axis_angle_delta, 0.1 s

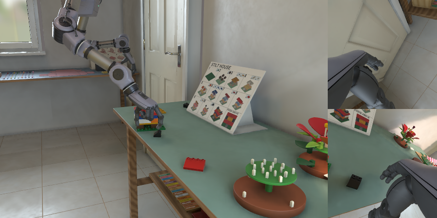R 319 -666 71, 0 1 -100, 91 -41 0, 75, tips 15 2 124, 25 92 126, 5 92 125, -11 40 66, -27 37 59. L 218 358 152, -47 26 -85, -88 -3 48, 96, tips 15 12 123, 26 -105 124, 5 -106 125, -16 -106 122, -39 -101 104. Base. Camera 254 -1757 428, 11 96 -26, 99 -12 0

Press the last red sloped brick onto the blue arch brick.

right position: 0.0 0.0 0.0; rotation: 0.41 0.91 -0.04 0.1; thumb: 0.0 0.1 0.0; index: 0.0 0.0 0.0; middle: 0.0 0.0 0.0; ring: 0.0 0.0 0.0; little: 0.0 0.0 -0.1
left rotation: -0.79 0.62 0.05 0.1; little: 0.0 -0.1 -0.1
base: 0.0 -0.1 0.0
